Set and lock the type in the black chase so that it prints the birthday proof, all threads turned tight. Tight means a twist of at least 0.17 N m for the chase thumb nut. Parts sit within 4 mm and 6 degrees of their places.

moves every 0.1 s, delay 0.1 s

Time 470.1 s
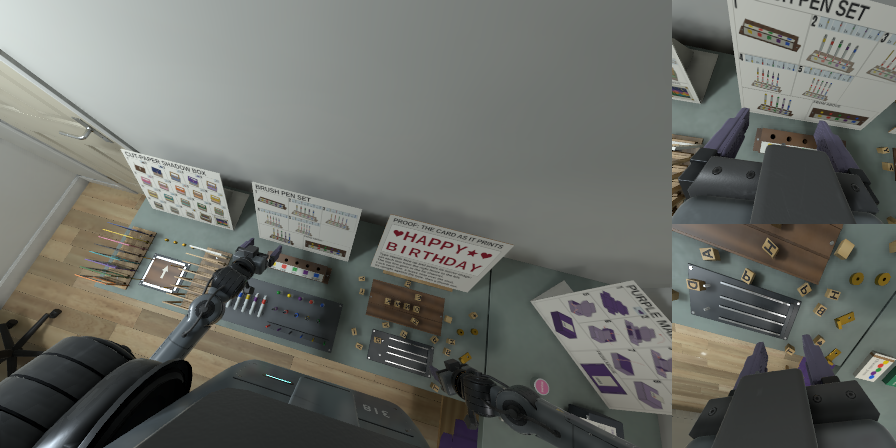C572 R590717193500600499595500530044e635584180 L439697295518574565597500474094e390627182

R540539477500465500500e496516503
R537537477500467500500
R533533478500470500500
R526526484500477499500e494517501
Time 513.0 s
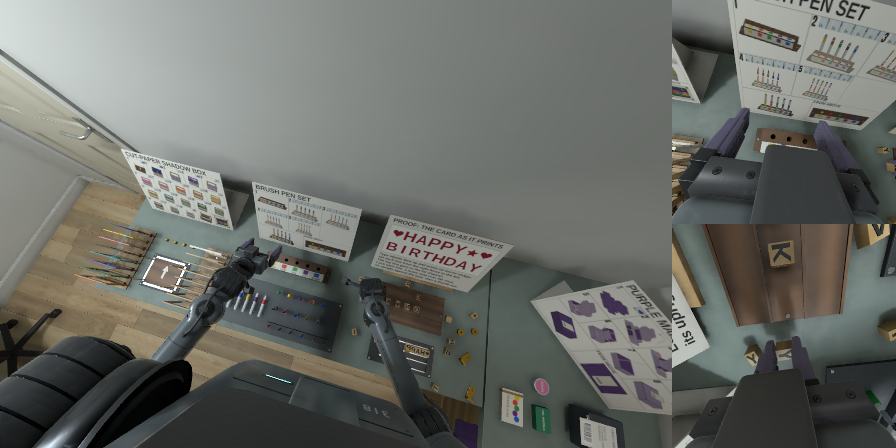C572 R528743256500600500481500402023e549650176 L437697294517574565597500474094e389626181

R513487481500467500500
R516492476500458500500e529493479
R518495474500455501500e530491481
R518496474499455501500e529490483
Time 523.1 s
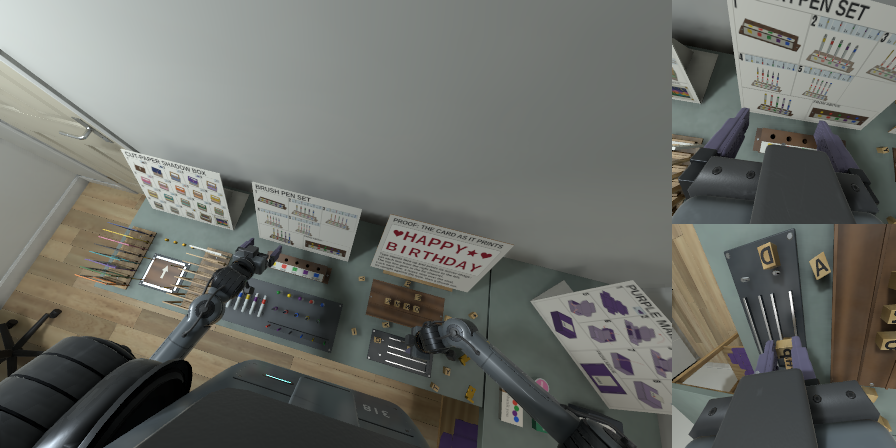C572 R567735206493596472523529593023e614622182 L437697294517574565597500474094e389626181

R499502495518500495500e503485466
R500505498513500496500e500492480
R500511499
R500515500502500499500
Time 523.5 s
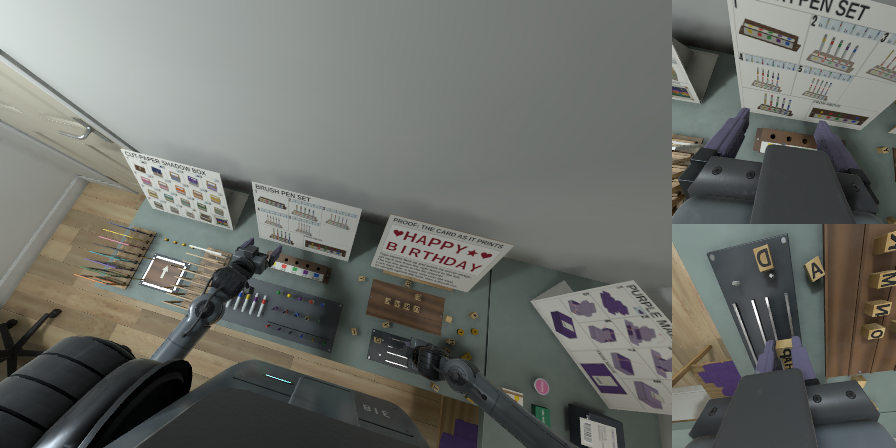C572 R568737205499600498526502597023e617616168 L439697294518574565596500474094e390627182

R500513500
R500508499
hold
R500501500
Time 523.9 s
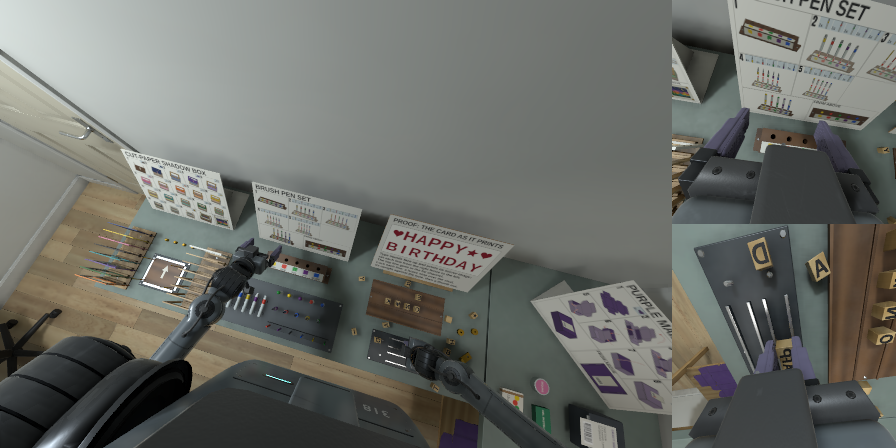C572 R569742204500600500526500597023e615619168 L439697295518574565597500474094e390627182

hold
hold
R499501500
R499503500500501499500
R500506500
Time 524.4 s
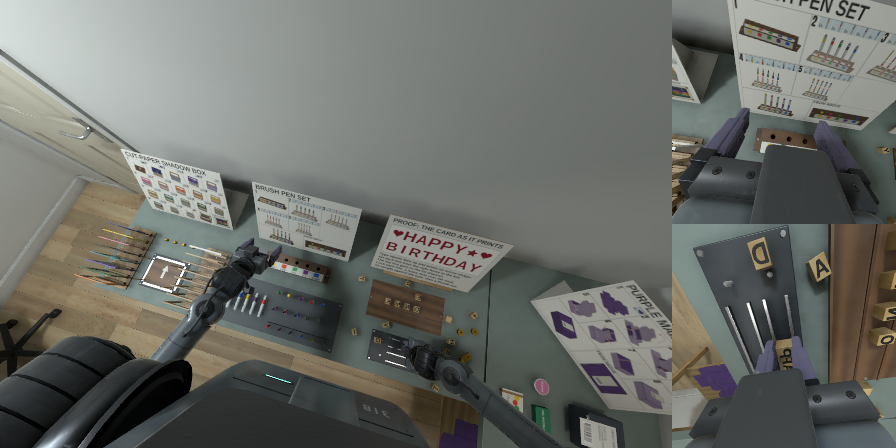C572 R568743204500600500526500597023e615619168 L439697295518574565597500474094e390627182

R501507500
R504505499
R506503499
hold
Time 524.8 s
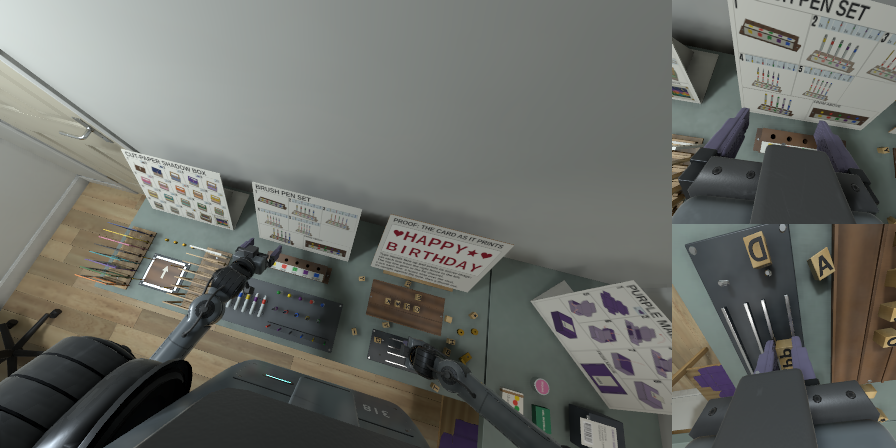C572 R569745204501600500526500596023e614621168 L439697295518574565597500474094e390627182

hold
hold
R502500500500500500510
hold
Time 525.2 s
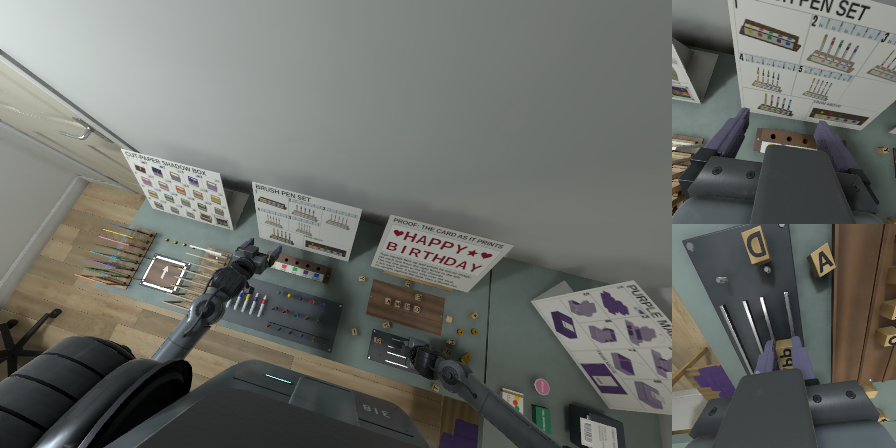C572 R570745204500600500526500596023e614620168 L439697295518574565597500474094e390627182

hold
hold
hold
hold
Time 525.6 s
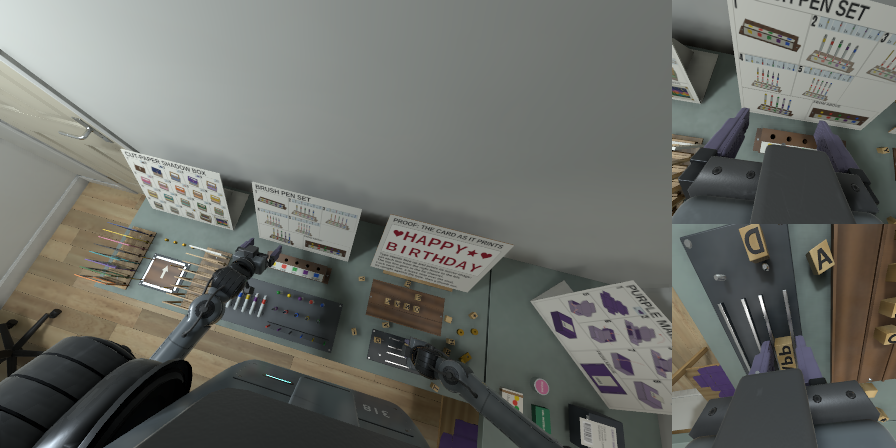C572 R570745204501600500526500596033e614620168 L439697295518574565597500474094e390627182

R499496500
R499489500
R507486496
R519489489
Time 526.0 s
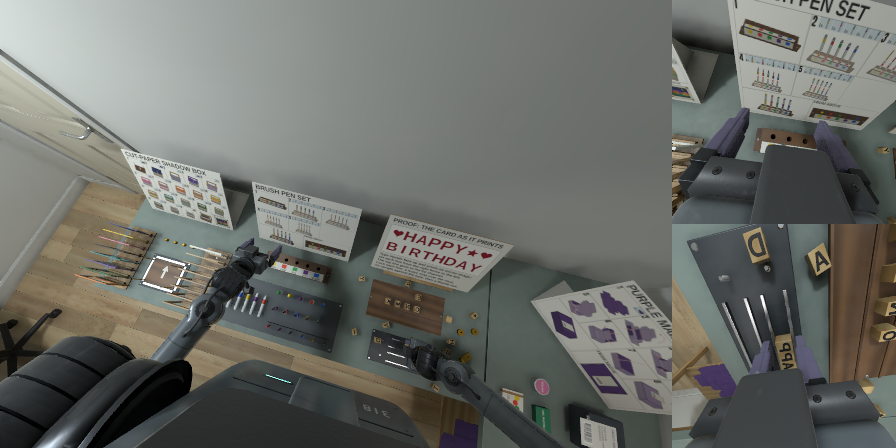C572 R570743204501600500526500596033e615619168 L439697295518574565597500474094e390627182

R534493481
R547495474
R553498470
R555502469500499501500
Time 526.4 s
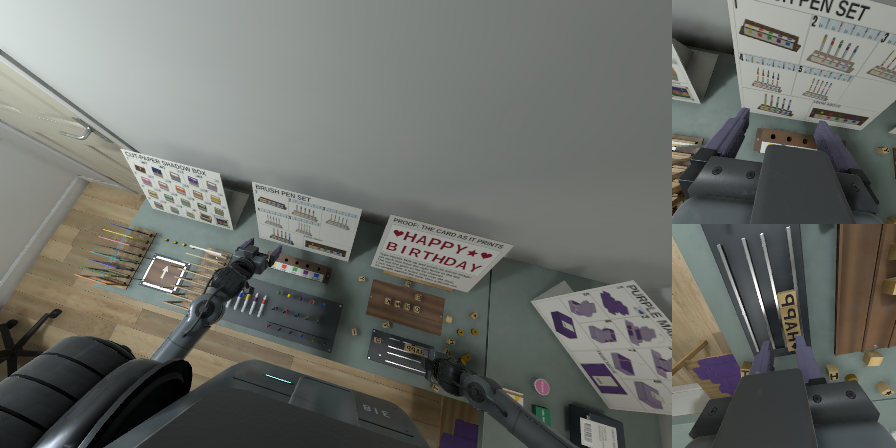C572 R584739196501600500526500596033e622608166 L439697295518574565596500474094e390627182

R547504474
R534503481
R518504489
R507507495
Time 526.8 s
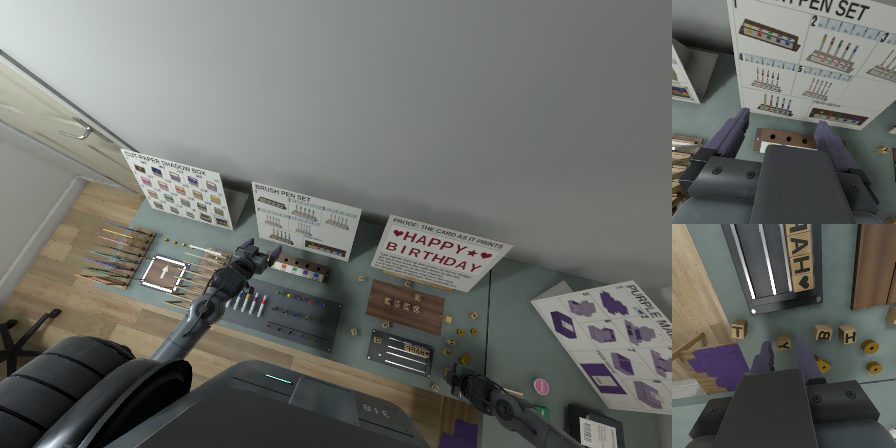C572 R605741184500600500526500597033e626600165 L439697295518574565597500474094e390627182

R501507500
R500506501
R500505500
hold
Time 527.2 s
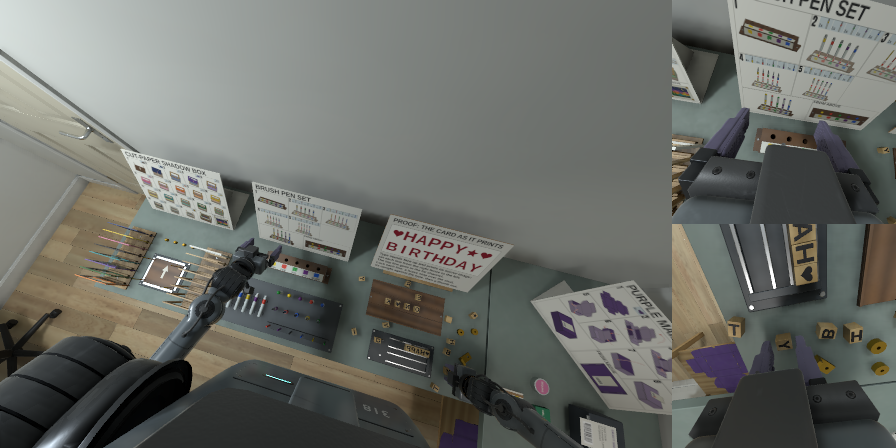C572 R606744184500600500526500597033e625602165 L439697295518574565597500474094e390627182

R500500500
hold
hold
R499507500500499500500
R498513500500498500500
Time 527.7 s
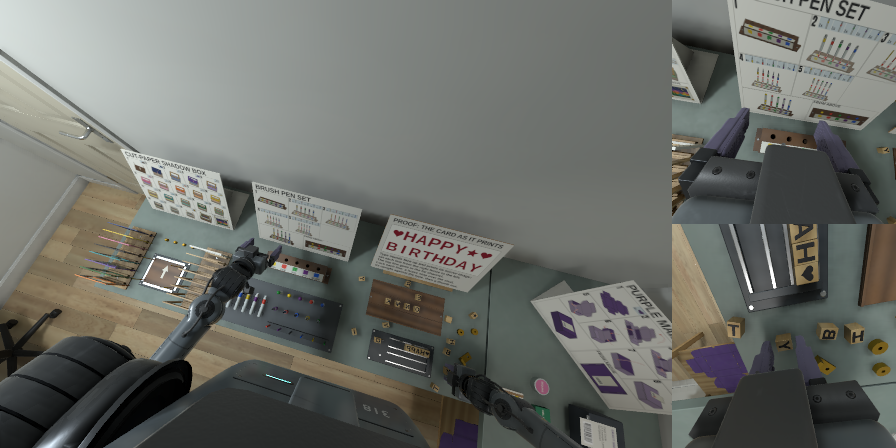C572 R606744184500600500525500597033e625602165 L439697295518574565597500474094e390627182

R497512500
R500508499500500500485
R501504499
R500501500
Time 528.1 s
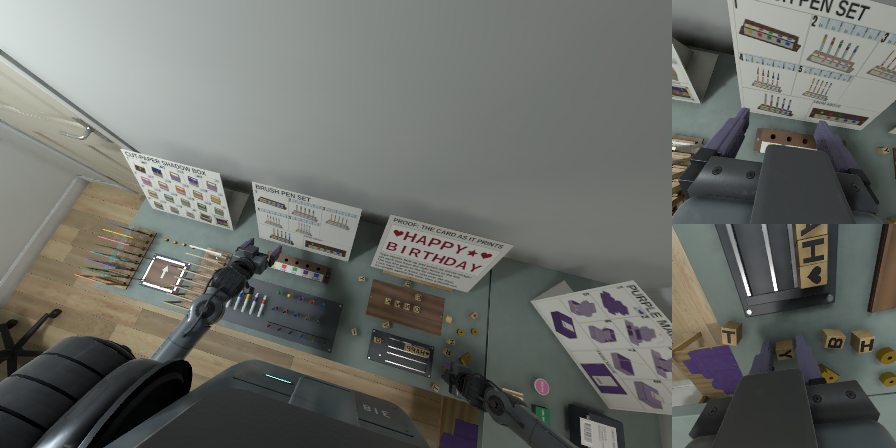C572 R605749184500600500524500597033e622607165 L439697295518574565597500474094e390627182

hold
hold
hold
R500498500
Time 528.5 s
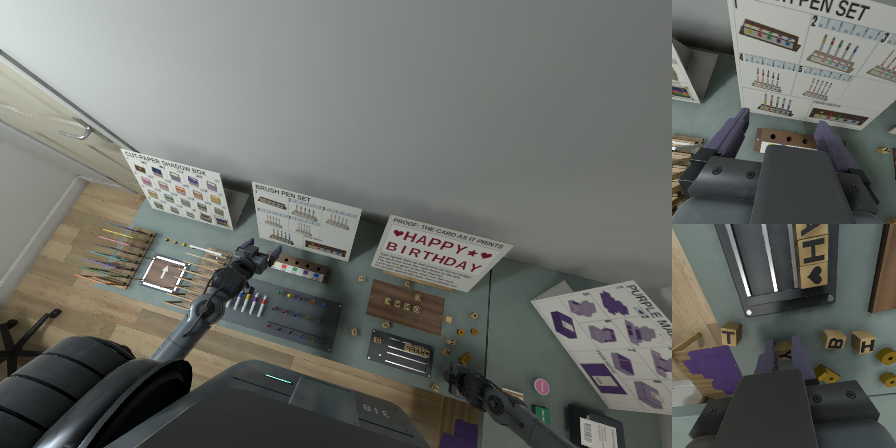C572 R605749184500600500524500597023e622607165 L439697295518574565597500474094e390627182

R500488500500500500492
R499477501
R490474506
R477477512
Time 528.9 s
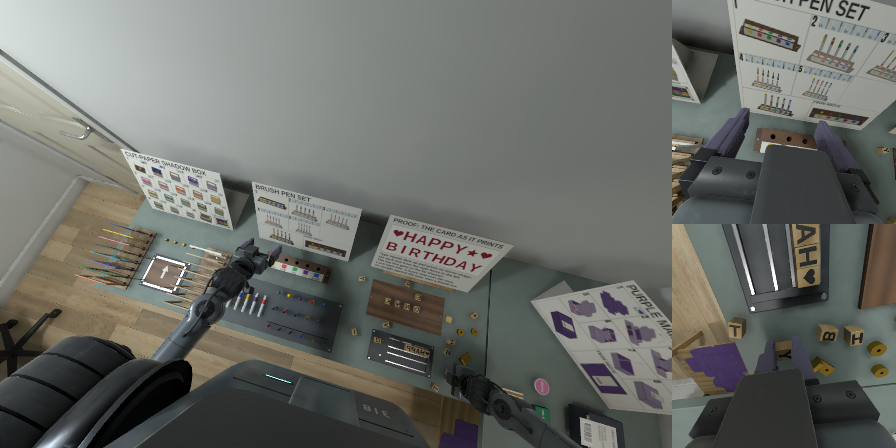C572 R605742184500600500524500597023e625602165 L439697295518574565597500474094e390627182

R464485519
R456492523
R452497526500501500500
R452500526
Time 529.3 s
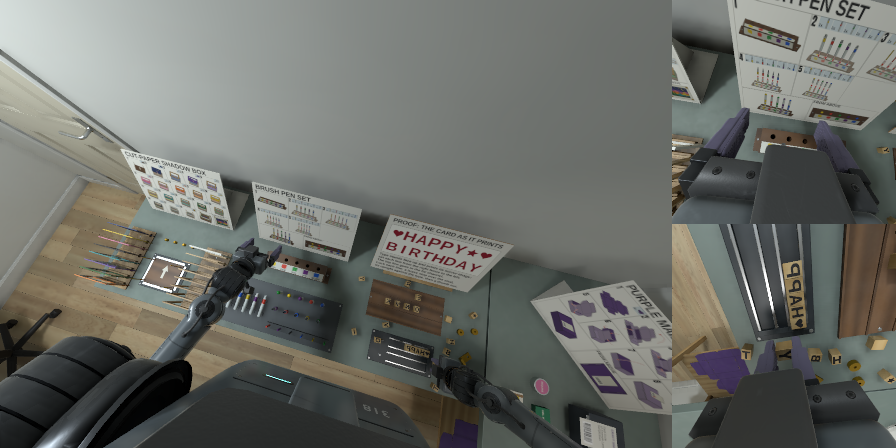C572 R588736193500600500524500597023e625602165 L439697295518574565597500474094e390627182

R453504525
R455506524500501500500
R465505518e485524507
R477503512
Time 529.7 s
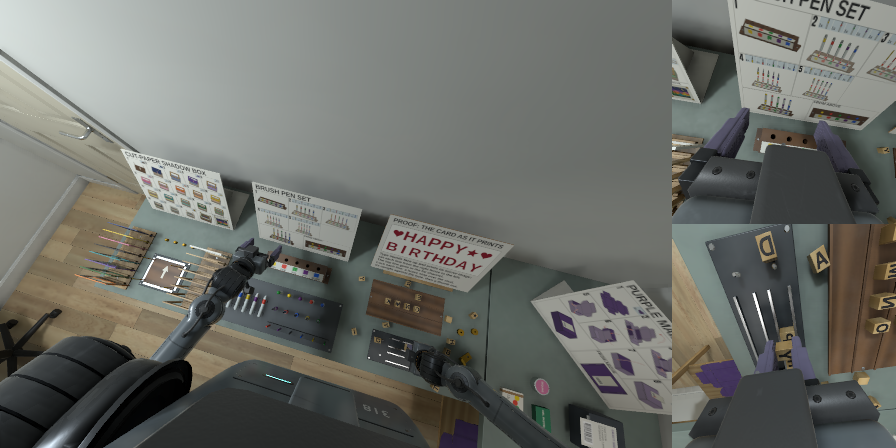C572 R570737202500600500525500597023e618615166 L439697295517574565597500474094e391627182

R490508506
R497515501
R500514500
R500509500
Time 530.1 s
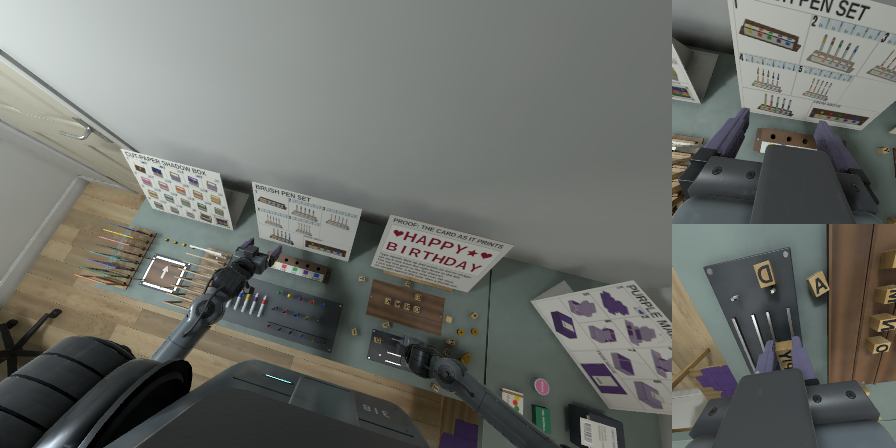C572 R562742205500600500525500597023e612621168 L437696294517574565597500474094e389626181

R500504500
hold
hold
hold
R500501500501500501500
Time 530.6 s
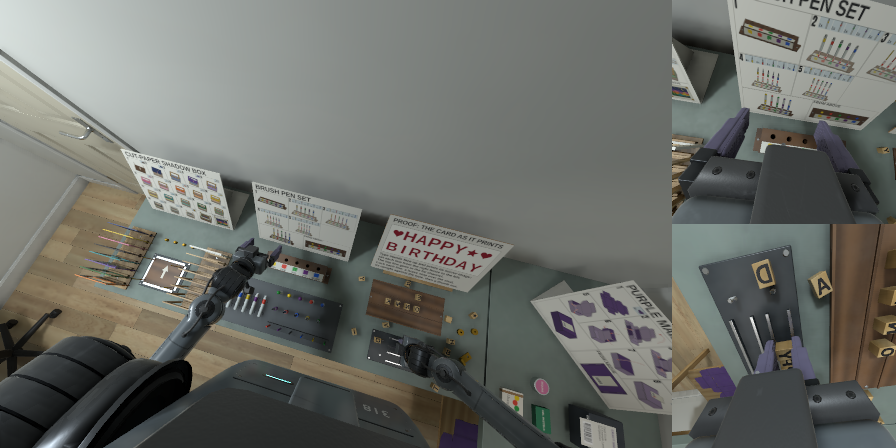C572 R562744205500600500525500597023e610622168 L437696294517574565597500474094e389626181

R500503500
R500505499
R499506500
R503505500
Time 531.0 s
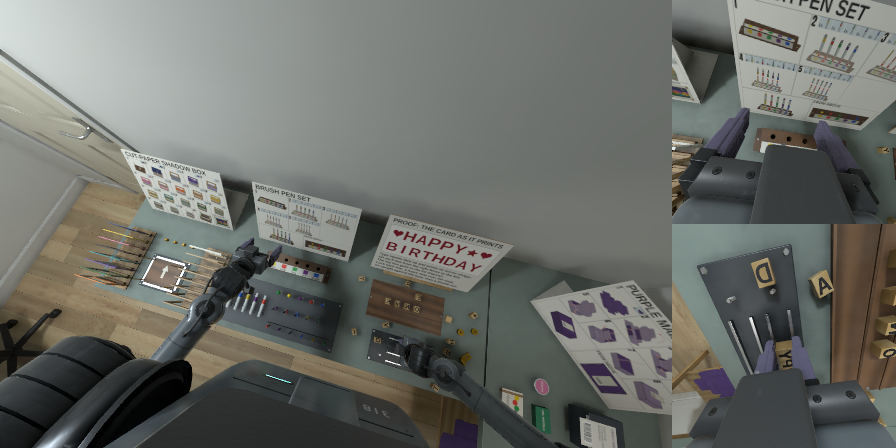C572 R564745205499600501526500597023e612623169 L439697295518574565597500474094e390627182

R506504499
hold
hold
R501500500
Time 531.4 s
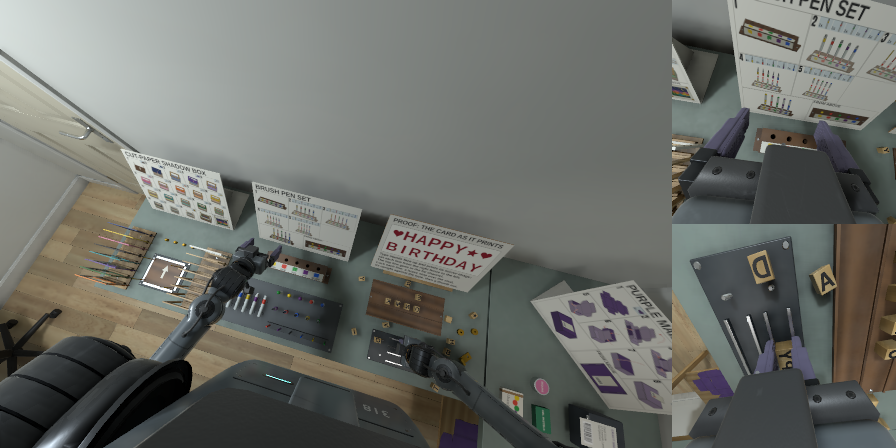C572 R563746205499600501525500597023e610623169 L437696294517574565597500474094e389626181

hold
R501500500500500500510
hold
hold
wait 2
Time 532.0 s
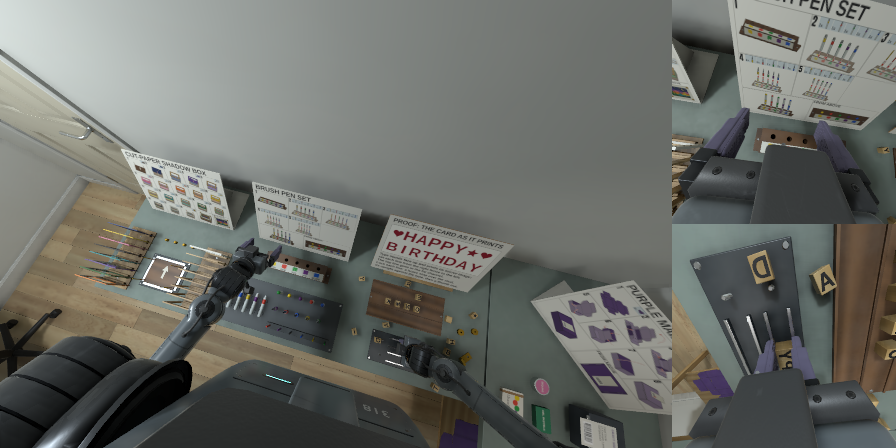C572 R563746205499600500525500597025e610623168 L437696294517574565597500474094e389626181

hold
R500498500
R500489500
R502481501500501500500
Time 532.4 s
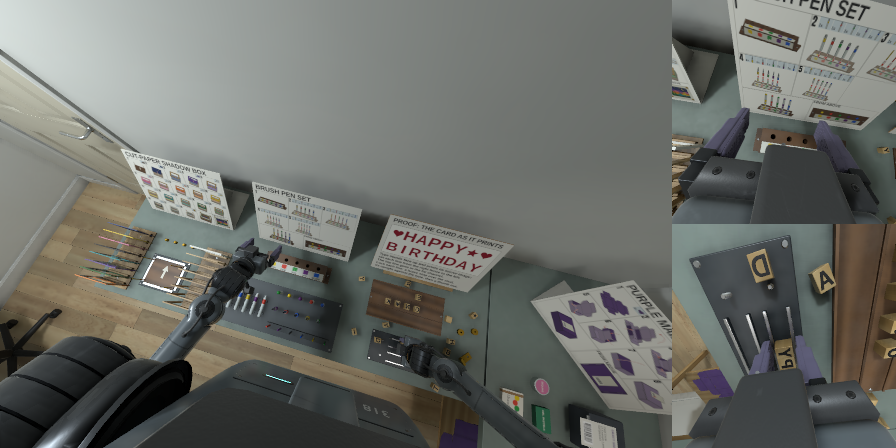C572 R566746205499600501526500597033e612623169 L439697295518574565597500474094e390627182

R514484505500504500500
R528491509500508500500
R544494515500512500500
R555494519500515500500
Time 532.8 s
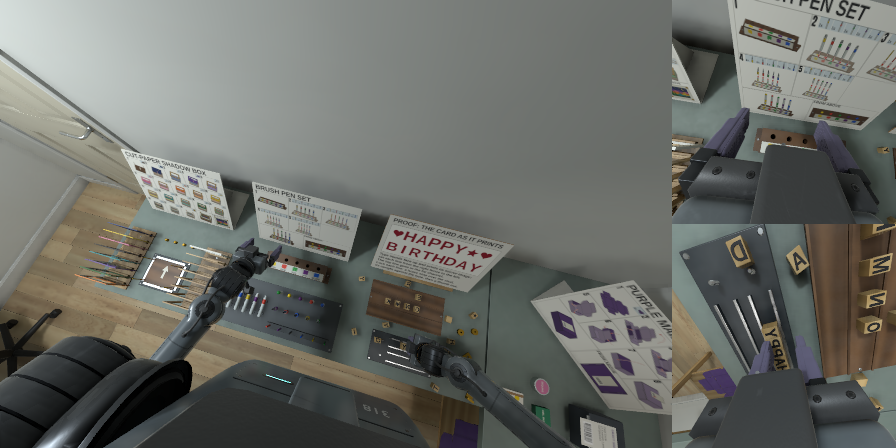C572 R572740207499600501532499595033e617617168 L439697295518574565597500474094e390627182

R560495522500517500500
R559496522499517500500
R558498522499516500500
R559500521500516500500
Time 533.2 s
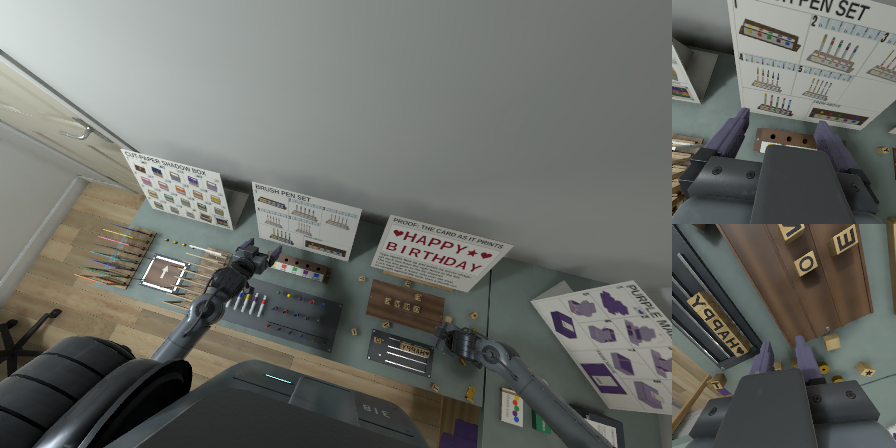C572 R597738217499600501554500584033e622611171 L439697295518574565597500474094e390627182

R559502521500517500500
R558504521500517500500
R554505520500515499500
R550505517499514499500
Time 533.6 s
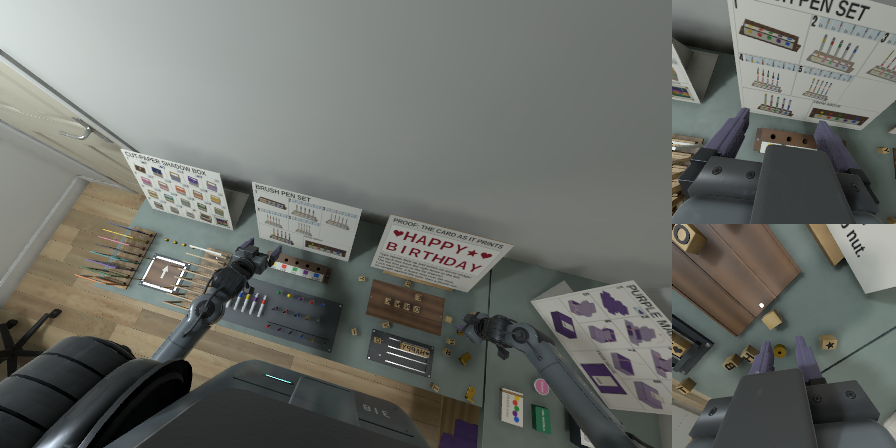C572 R624739227499600501575500566033e621612176 L437696294517574565597500474094e389626181

R538504514499511500500
R526503510500507500500
R513505504500503499500
R505507501500501499500
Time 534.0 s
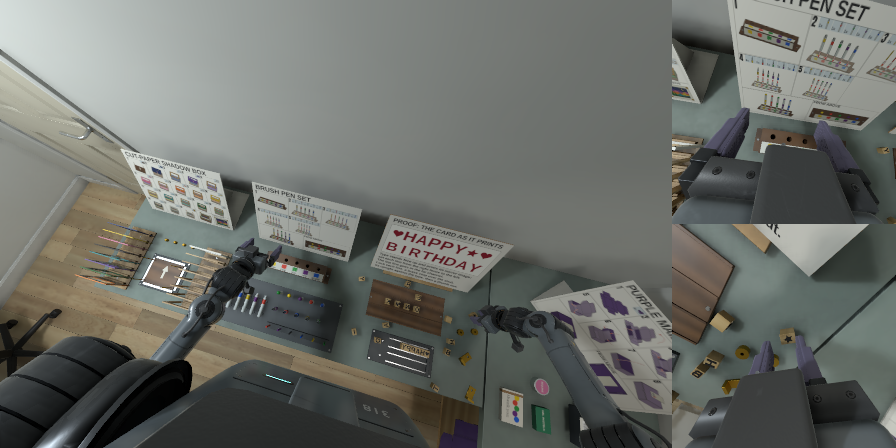C572 R638740232499600500584501555033e619616185 L437696294517574565597500474094e389626181

R500507500
R500506500
hold
hold
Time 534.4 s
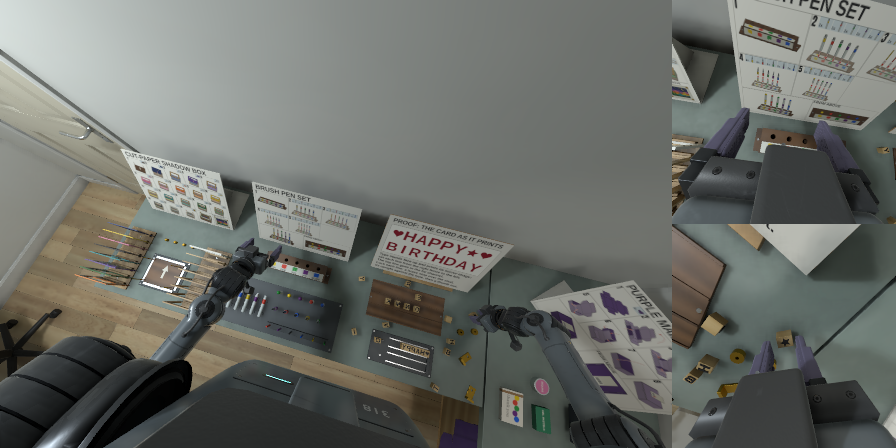C572 R640743232500600500584500554033e617618187 L437696294517574565597500474094e389626181

hold
R502501498
R503503497500499500500
R502507498
R500510499
